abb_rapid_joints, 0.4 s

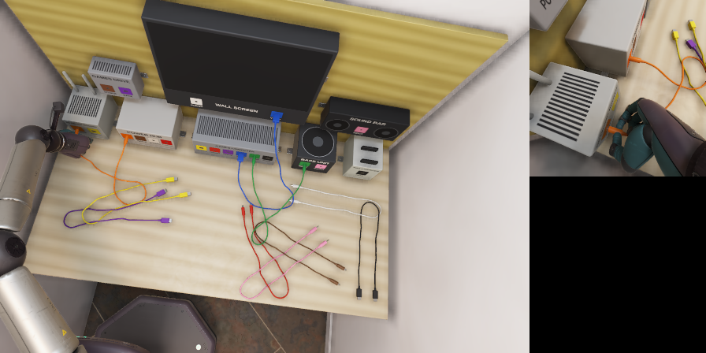R joints -36 68 -21 49 4 47 136, 739 298 54, 49 50 -72, -1 -82 -57, 0, tips 18 36 106, 18 56 108, 7 45 63, -10 43 56, -22 42 51. Torso joints 621. Base. Camera 310 -265 1158, 33 -6 -94, 12 -99 11
MoveAbsJ [-35.7,67.8,-20.6,49.5,3.9,46.8,135.9], vmax, fine, tool0;
g_MoveTo 0.0;
Set_thumb [17.6,36.1,105.9];
Set_index [18.5,56.2,108.3];
Set_middle [6.6,45.4,62.5];
Set_ring [-10.1,43.2,55.8];
Set_little [-21.9,41.8,50.7];
Set_torso [620.8];
Set_base [0.0,0.0,0.0];

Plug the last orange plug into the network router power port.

MoveAbsJ [-35.7,68.1,-20.6,49.1,3.9,47.0,135.9], vmax, fine, tool0;
Set_thumb [20.6,54.0,94.9];
Set_index [22.4,39.1,96.2];
Set_middle [6.6,45.4,62.6];
Set_ring [-10.7,42.8,55.4];
Set_little [-21.5,41.8,50.6];
Set_base [0.2,0.0,0.0];
